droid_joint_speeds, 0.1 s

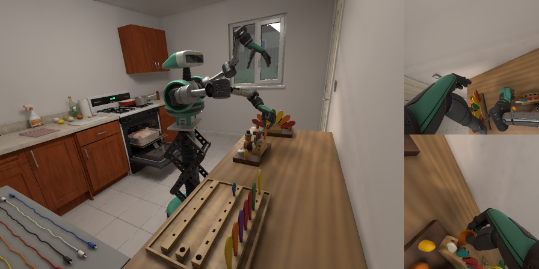R joints 103 23 -109 91 57 -93 73, 546 -134 1034, -10 -47 -88, 98 -22 0, 1, tips 15 39 125, 23 56 125, 4 53 126, -10 43 56, -22 42 50. L joints 114 3 -57 67 62 -112 54, 491 -40 1394, 0 0 -100, -100 0 0, 96, tips 15 12 123, 21 -106 124, 4 -106 125, -13 -107 122, -28 -104 102. Torso joints 333. Base. Camera 452 -1299 1402, -25 91 -33, 97 24 -8

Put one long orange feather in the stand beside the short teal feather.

[0.00, 0.00, 0.00, 0.00, 0.00, 0.00, 0.00, 0.98, 0.000, -0.016, 0.001, 0.001, 0.016, 0.000, -0.001, 0.016, 0.001, 0.000, 0.000, 0.000, 0.000, 0.000, 0.000, 0.00, 0.00, 0.00, 0.00, 0.00, 0.00, 0.00, 0.00, 0.000, 0.000, 0.000, 0.000, 0.000, 0.000, 0.000, 0.000, 0.000, 0.000, 0.000, 0.000, 0.000, 0.000, 0.000, 0.000, 0.000, 0.000, 0.00]
